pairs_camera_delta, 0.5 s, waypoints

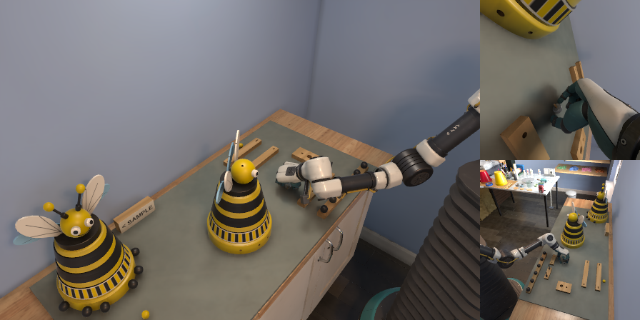R 177 94 1308, 18 39 90, -93 -22 28, 17, tips 15 24 124, 15 70 126, 7 43 74, -10 40 66, -21 39 59. Base. Camera 928, -1 -77 -63

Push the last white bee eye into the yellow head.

position x=+1 y=-4 z=+2 rotation rx=-31.3 ry=-7.4 rz=+9.5 thumb thumb_x=+0 thumb_y=+0 thumb_z=+0 index index_x=+0 index_y=+0 index_z=+0 middle middle_x=+0 middle_y=+0 middle_z=+0 little little_x=+0 little_y=+0 little_z=+0 | base forward=+0 left=+0 turn_left=+0.0
